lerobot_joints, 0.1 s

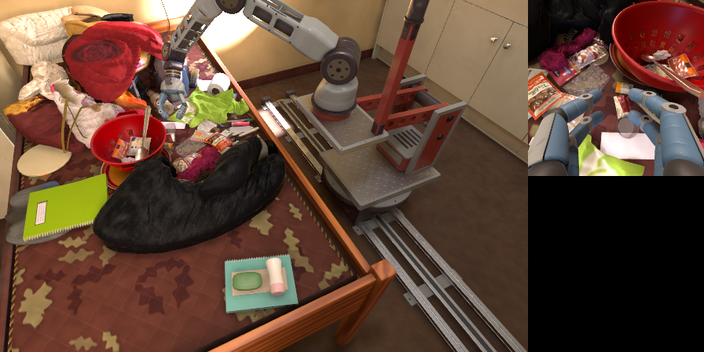R joints 41 59 79 48 65 -50, 905 -282 700, 32 61 -72, 92 -38 9, 36, tips 19 -26 147, 18 26 147, -18 26 146, -18 -26 147. Torso joints 266. Base. Camera 974 846 1504, -26 -62 -74, -92 40 -1
{"j1.pos": 40.7, "j2.pos": 58.9, "j3.pos": 78.6, "j4.pos": 48.4, "j5.pos": 64.7, "j6.pos": -50.5, "grip.pos": 29, "thumb_x.pos": 18.6, "thumb_y.pos": -26.4, "thumb_z.pos": 146.6, "index_x.pos": 18.4, "index_y.pos": 25.7, "index_z.pos": 146.5, "middle_x.pos": -18.4, "middle_y.pos": 25.7, "middle_z.pos": 146.5, "ring_x.pos": -18.4, "ring_y.pos": -26.3, "ring_z.pos": 146.7, "t1.pos": 266.0, "forward.pos": 0.0, "left.pos": 0.0, "turn_left.pos": 0.0}

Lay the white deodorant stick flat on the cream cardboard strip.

{"j1.pos": 39.9, "j2.pos": 66.3, "j3.pos": 69.7, "j4.pos": 49.8, "j5.pos": 71.0, "j6.pos": -48.1, "grip.pos": 29, "thumb_x.pos": 18.6, "thumb_y.pos": -26.2, "thumb_z.pos": 146.2, "index_x.pos": 18.4, "index_y.pos": 25.6, "index_z.pos": 146.6, "middle_x.pos": -18.4, "middle_y.pos": 25.2, "middle_z.pos": 146.1, "ring_x.pos": -18.4, "ring_y.pos": -26.1, "ring_z.pos": 146.8, "t1.pos": 266.1, "forward.pos": 0.0, "left.pos": 0.1, "turn_left.pos": 0.0}
